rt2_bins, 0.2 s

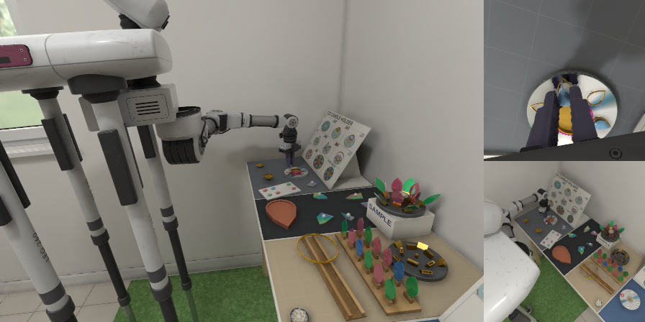R 723 382 43, 0 -1 -100, 92 39 -1, 13. Base. Camera 299 -702 546, 14 91 -38, 98 -19 -9

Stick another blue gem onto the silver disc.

0 128 127 125 128 128 128 255 128 128 128
